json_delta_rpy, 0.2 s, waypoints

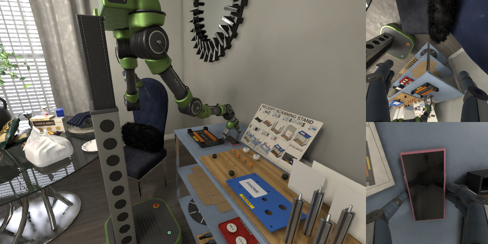R 687 -83 16, -1 0 -100, -98 18 1, 78, tips 0 -48 145, 12 47 147, -12 47 147. L 242 562 253, 16 -29 -94, 88 48 0, 126, tips 0 75 145, 12 -74 147, -12 -74 147. Base. Camera -157 -971 582, 43 84 -34, 89 -46 -2

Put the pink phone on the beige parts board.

{"right": {"position": {"x": -0.1, "y": 0.0, "z": -0.8}, "rotation": {"roll": 0.0, "pitch": 0.2, "yaw": 0.0}, "grip": 0.54, "thumb": {"thumb_x": 0.0, "thumb_y": 6.0, "thumb_z": 0.0}, "index": {"index_x": 0.0, "index_y": -5.0, "index_z": 0.0}, "middle": {"middle_x": 0.0, "middle_y": -5.0, "middle_z": 0.0}}, "left": {"position": {"x": 0.0, "y": 0.1, "z": 0.0}}}
